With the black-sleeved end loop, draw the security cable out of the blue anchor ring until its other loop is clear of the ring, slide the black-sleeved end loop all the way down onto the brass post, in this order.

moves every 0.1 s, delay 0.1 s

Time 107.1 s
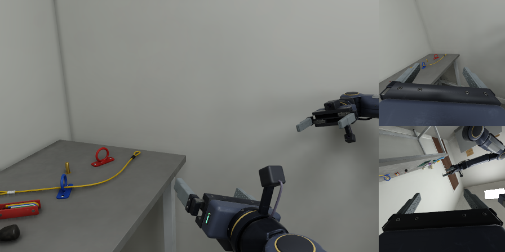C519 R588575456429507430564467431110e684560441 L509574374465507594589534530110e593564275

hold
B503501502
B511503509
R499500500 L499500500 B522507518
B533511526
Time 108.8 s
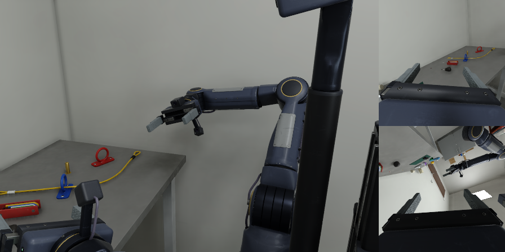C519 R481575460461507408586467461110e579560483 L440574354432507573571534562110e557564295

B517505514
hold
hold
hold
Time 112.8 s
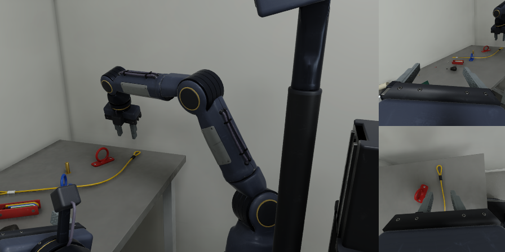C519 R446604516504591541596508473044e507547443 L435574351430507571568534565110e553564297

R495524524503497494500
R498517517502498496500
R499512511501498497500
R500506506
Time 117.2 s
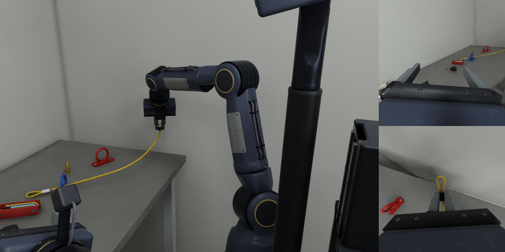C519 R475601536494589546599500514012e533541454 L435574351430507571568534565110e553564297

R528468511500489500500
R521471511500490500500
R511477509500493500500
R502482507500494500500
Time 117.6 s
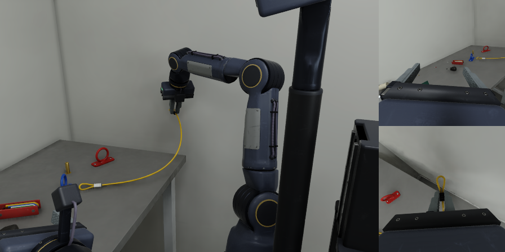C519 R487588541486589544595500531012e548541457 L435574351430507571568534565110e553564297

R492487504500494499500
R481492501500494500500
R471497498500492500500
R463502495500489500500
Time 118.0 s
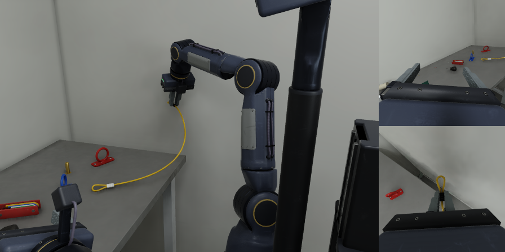C519 R485582543482589542592500539012e543541457 L435574351430507571568534565110e553564297

R456507491500487500500
R450511487500486501500
R449514485500486501500
R450515484500486500500
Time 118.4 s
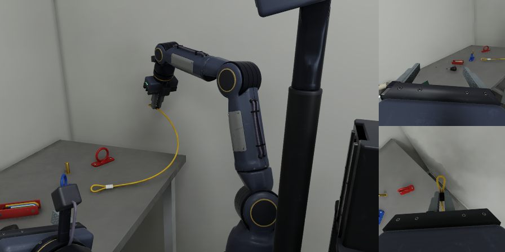C519 R466585539475589538584500555012e531542458 L435574351430507571568534565110e553564297

R449517482500486500500e471508499
R450519480501486500500e472508498
R452519478500487501500e475509499
R454519477500488501500
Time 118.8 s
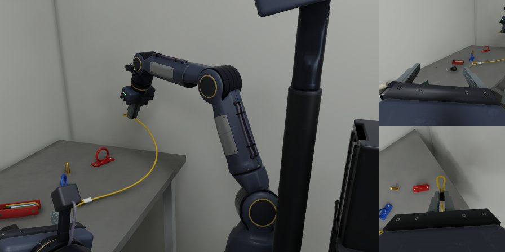C519 R445592532468589533571499571012e519546458 L435574351430507571568534565110e553564297

R456519476500488500500
R457520474500488500500
R458523472500488500500
R460523470500489501500
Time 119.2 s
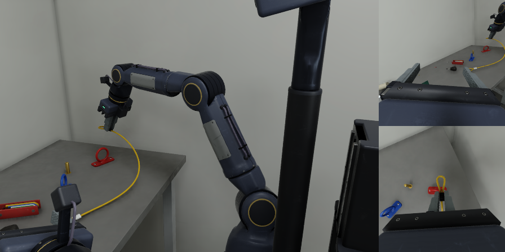C519 R426601522463589526557499582012e509550458 L435574351430507571568534565110e553564297

R465522468500490501500
R470522465500491501500
R477521464500492500500
R485518468500493500500
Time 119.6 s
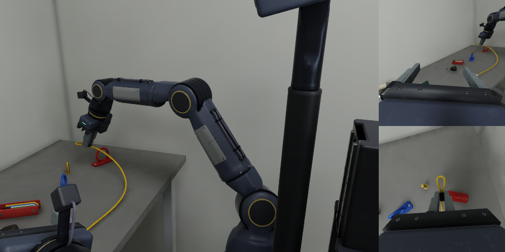C519 R410611509458589521544500590012e501554456 L435574351430507571568534565110e553564297

R492513475500495500500
R497509480
R500504488
R501501495
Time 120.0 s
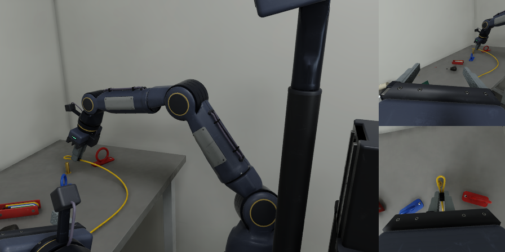C519 R405618497457589518537499593012e499554452 L435574351430507571568534565110e553564297

hold
hold
hold
R501502500
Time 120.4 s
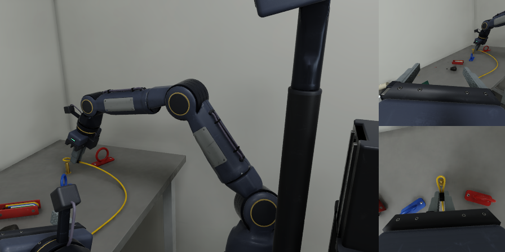C519 R405618496457589518538499593012e499554452 L435574351430507571568534565110e553564297

R501505501
R501507501
R501507501
R501510500
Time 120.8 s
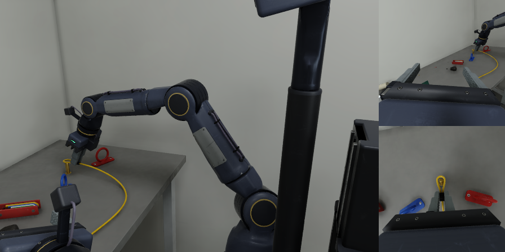C519 R405620496457589518538499593012e499554452 L435574351430507571568534565110e553564297

R501512500
R500514500
R501515499
R501514499
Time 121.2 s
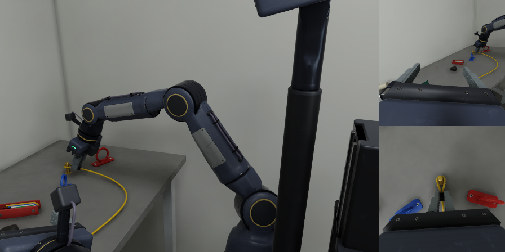C519 R405626497457589518538499593012e498555452 L435574351430507571568534565110e553564297

R501510500
R501505500
R501501500
hold
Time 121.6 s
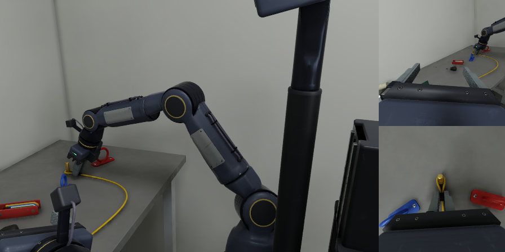C519 R405630496458589518538499593012e497556453 L435574351430507571568534565110e553564297

hold
R501499500500500500524
hold
hold
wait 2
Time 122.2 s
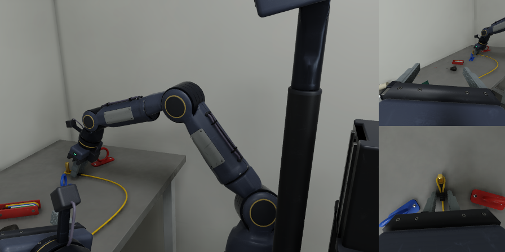C519 R405630496458589518538499593034e497556453 L435574351430507571568534565110e553564297

hold
R501495500
R502487500e502497496
R504477499
R506470497
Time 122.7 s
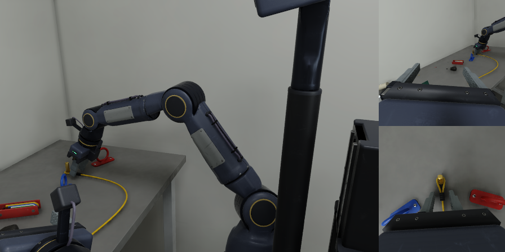C519 R405628497458589518538499593036e497555452 L435574351430507571568534565110e553564297

R511464495
R517459494
R521461492
R521467492
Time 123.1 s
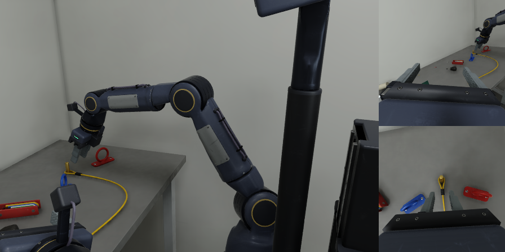C519 R409614495457589518538499593036e504550450 L435574351430507571568534565110e553564297

R518475493
R515482495
R510489496
hold
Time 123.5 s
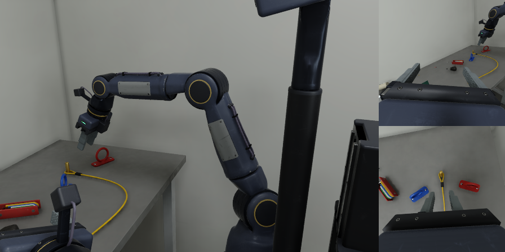C519 R416603492457589518538499593036e513546449 L435574351430507571568534565110e553564297

hold
hold
R501499500
hold
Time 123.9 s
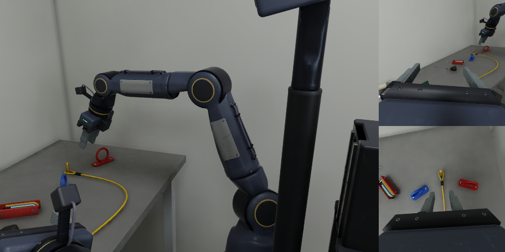C519 R417602491458589518538499593036e513545448 L435574351430507571568534565110e553564297

hold
hold
hold
hold
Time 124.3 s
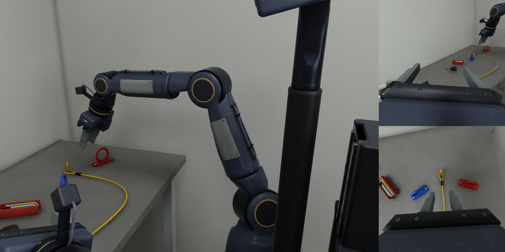C519 R417602491458589518538499593036e514545448 L435574351430507571568534565110e553564297

done
